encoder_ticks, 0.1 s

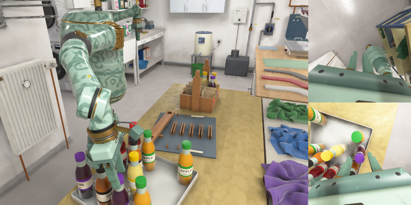R joints 85 129 -112 49 -79 79 -84, -100 -798 1032, 15 -8 -99, -44 -90 1, 47. L joints 88 78 -70 94 138 -131 65, 414 493 1160, 0 0 -100, 3 -100 0, 16. Torso joints 417. Base. Camera -180 -1239 1440, 35 84 -42, 92 -39 -2
3014,3512,768,2603,1148,2950,1091,47,3049,2934,1250,3114,3613,555,2787,16,417,0,0,2048

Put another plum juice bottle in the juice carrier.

3039,3507,745,2595,1148,2935,1093,47,3048,2934,1250,3114,3612,555,2787,16,417,0,0,2048
